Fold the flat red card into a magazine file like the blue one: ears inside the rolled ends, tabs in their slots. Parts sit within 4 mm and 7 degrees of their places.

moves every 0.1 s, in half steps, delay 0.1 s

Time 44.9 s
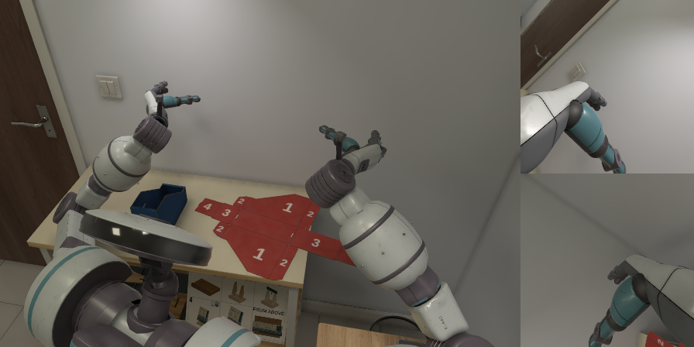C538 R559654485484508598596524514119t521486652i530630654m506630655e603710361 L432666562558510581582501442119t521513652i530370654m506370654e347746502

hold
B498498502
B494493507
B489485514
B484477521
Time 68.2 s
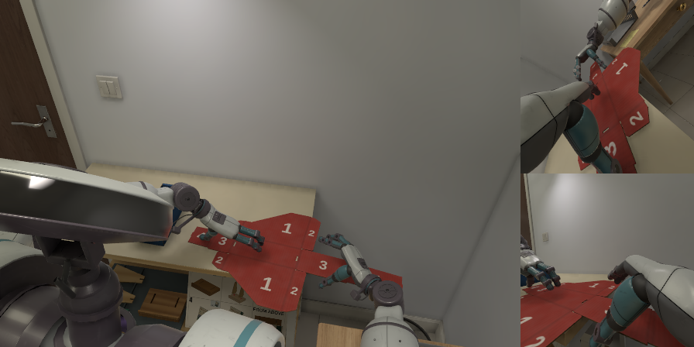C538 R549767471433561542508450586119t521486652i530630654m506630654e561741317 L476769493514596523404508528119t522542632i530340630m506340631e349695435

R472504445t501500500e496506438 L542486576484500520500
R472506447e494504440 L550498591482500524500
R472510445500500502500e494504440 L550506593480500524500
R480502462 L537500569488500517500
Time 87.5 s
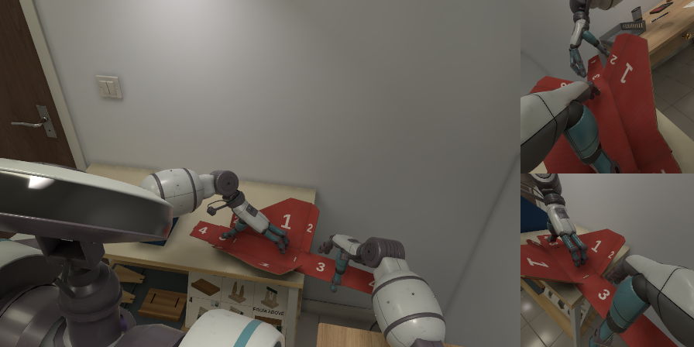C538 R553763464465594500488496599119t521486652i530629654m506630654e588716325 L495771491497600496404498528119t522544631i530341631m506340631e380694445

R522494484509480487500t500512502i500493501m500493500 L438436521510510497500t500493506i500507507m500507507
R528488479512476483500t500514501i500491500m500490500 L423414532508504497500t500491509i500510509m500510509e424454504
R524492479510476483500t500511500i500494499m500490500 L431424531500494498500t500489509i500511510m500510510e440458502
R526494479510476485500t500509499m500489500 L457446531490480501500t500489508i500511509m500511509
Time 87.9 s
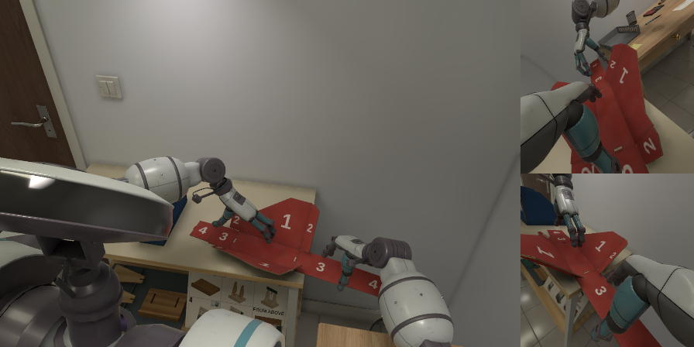C538 R558762460474597502474491596099t522500654i529618656m506622654e590713323 L483758496498600501405498531119t522536638i530349638m506348639e370689446

R526492483510476485500t500509500i500496499m500489500 L485466532482472504500t500491505i500511508m500511508
R528496481510476485500t500510500i500493500m500489500 L503484528477468506500t500494503i500511507m500511507
R526494483512476485500t500511500i500490500m500490500 L507488525477466506500t500497502i500511507m500511507
R524492481512476485500t500510500i500490500m500490500 L504488522479466506500t500498502i500511506m500511506
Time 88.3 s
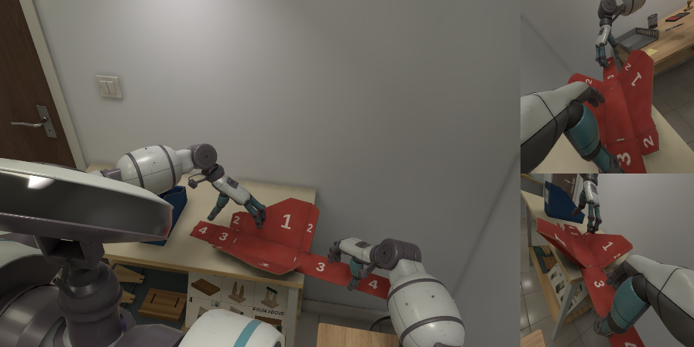C538 R564760457485599507457487589077t522512653i529611655m506608654e593710319 L480751501497599487401498512119t522525645i529362649m506362650e367684447

R522492482510476485500t500502500i500490500m500490500 L502488522481466506500t500497502i500511504m500511503
R524492481510476485500t500501500i500490500m500495500 L502488522479468506500t500494503i500511502m500511501
R526492481510476485500t500502500i500496500m500496500 L504492522479468506500t500491505i500508501m500511500e515488509
R526494481510476483500i500497500 L504494520479468506500t500490505i500508500m500511500e511488509
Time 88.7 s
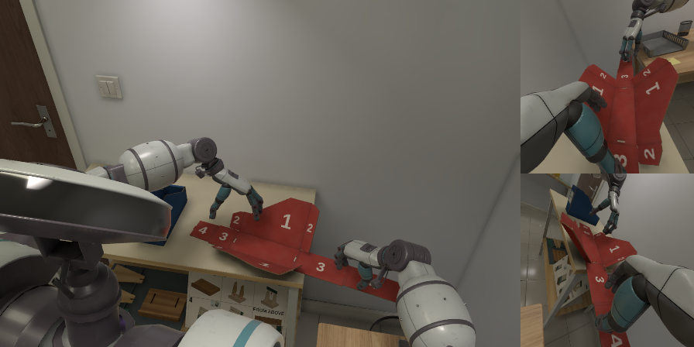C538 R569759453494599514440486579060t522517653i529598655m506598655e596707316 L480748505497596471401494488119t522520648i529377654m506376654e371683448

R524494481512476483500t500501500i500497500 L504492520479466506500t500489504i500509500m500511500e509490505
R524494481512476485500t500508499i500492499m500496499 L502490520479466506500t500489502i501510500m500511500
R526492481510476485500t500501500i500499500m500499500 L502490520481466506500t500491501i501510500m500511500
R526494479510476485500m500501500 L502494518480468504500t500491500i500510500m500511500
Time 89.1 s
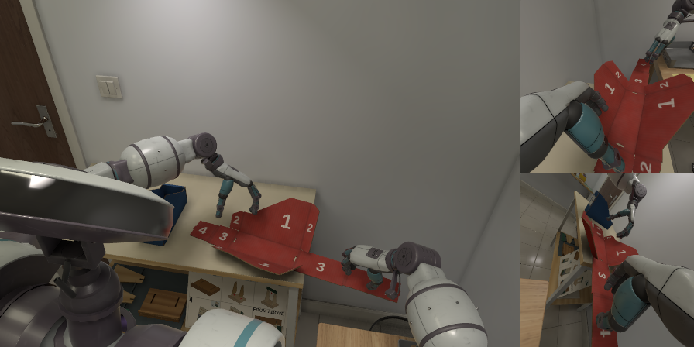C538 R575757450503597522426487566050t522523653i529592654m506594654e598704311 L481746509502590456407485466096t522506653i530389654m506390654e374681450

R526494479510476485500 L502494518478468504500t500491500i500511500m500511500
R526494479512478485500 L502492518479468506500t500490499i500511500m500510500
R524496481512478485500e512480477 L502492520479466506500t500490500i500505500m500505500
R524500477514478484500 L502492518479466506500t500489500i500505500m500504500
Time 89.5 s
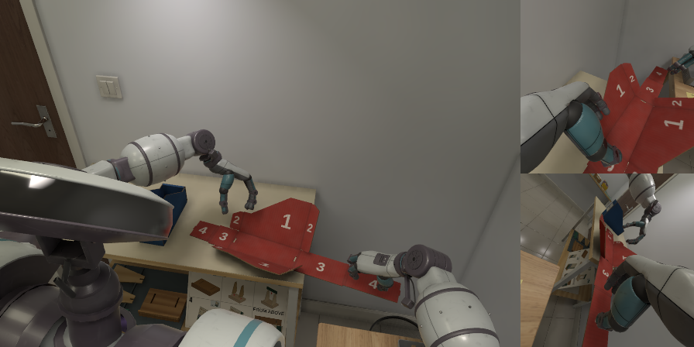C538 R580756446510594532415491552055t522521653i529595655m506596654e600701307 L482744512510582444418475449071t522494653i530402654m506404654e376680450

R524500477516478484500 L500492518481466506500t500489500i500504500
R522504476519480486500 L502492518481468506500t500489500e503488506
R522506476519480486500 L500492520479468506500t500498500i500502500m500502500e505488506
R516510476521482488500 L502490520478468504500t500491499i500508499m500504499e504490504
